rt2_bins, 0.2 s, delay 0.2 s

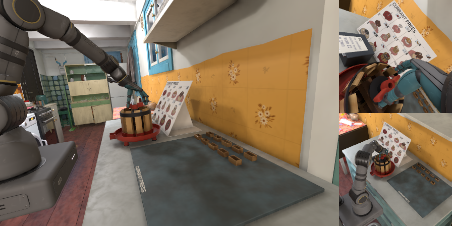R 447 280 174, 0 0 -100, 97 25 0, 79, tips 12 -8 104, 17 83 105, 3 84 105. Base. Camera 353 -520 282, 30 93 -20, 94 -32 -8

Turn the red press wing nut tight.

0 119 129 126 127 130 181 65 127 134 128 128 127 128 128 127 128 128 128 128
